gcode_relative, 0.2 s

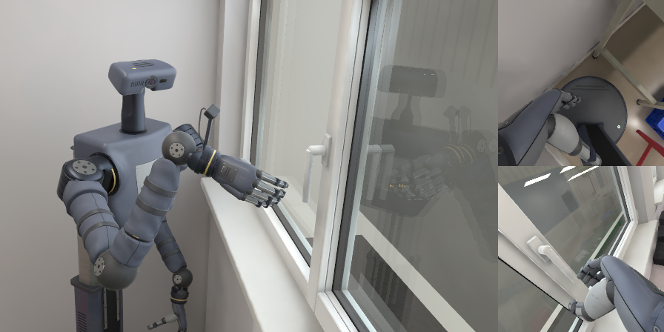R 609 -155 1507, 38 83 -41, 90 -42 -3, 42, tips 15 19 125, 21 76 125, 4 76 125, -12 76 122, -28 78 109. L 87 98 690, -42 -62 -66, -68 -26 68, 96, tips 15 12 123, 21 -106 124, 4 -106 125, -13 -107 122, -28 -105 102. Camera 1134 -1166 1964, -47 81 -35, 85 53 6

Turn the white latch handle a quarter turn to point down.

T1 G91 G1 X-27.9 Y-11.0 Z5.6 A0.0 B0.0 C0.0 S42.1
T2 G91 G1 X-0.1 Y0.1 Z0.0
